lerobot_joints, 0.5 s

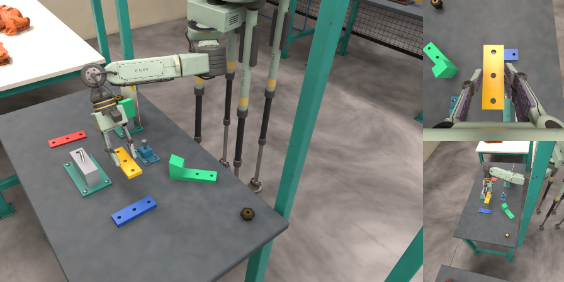R joints -53 109 92 83 100 100 -107, 813 220 952, 9 49 -87, 98 -18 0, 43. Torso joints 618. Base. Camera 1211 902 1632, -59 -50 -63, -67 74 3
{"j1.pos": -52.6, "j2.pos": 108.8, "j3.pos": 92.2, "j4.pos": 82.7, "j5.pos": 99.7, "j6.pos": 99.7, "j7.pos": -106.7, "grip.pos": 36, "t1.pos": 618.4, "forward.pos": 0.0, "left.pos": 0.0, "turn_left.pos": 0.0}

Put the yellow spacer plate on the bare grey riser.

{"j1.pos": -33.1, "j2.pos": 107.4, "j3.pos": 93.4, "j4.pos": 71.1, "j5.pos": 99.8, "j6.pos": 105.7, "j7.pos": -113.4, "grip.pos": 25, "t1.pos": 619.1, "forward.pos": -0.1, "left.pos": 0.2, "turn_left.pos": 0.0}
